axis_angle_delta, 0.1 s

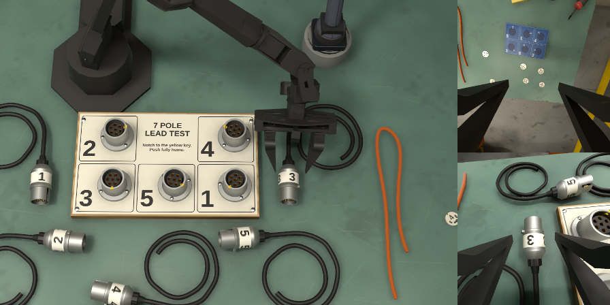R 300 -92 70, 62 -3 -78, -4 -100 1, 56. L 397 469 283, -2 -5 -100, -3 100 -5, 66. Camera 842 -258 1405, -39 3 -92, 1 100 3

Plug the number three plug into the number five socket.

right position: -0.1 0.1 -0.8; rotation: 0.90 0.28 0.32 0.7; gripper: 5.6
left position: 0.0 0.0 0.0; rotation: 0.76 0.63 -0.18 0.1
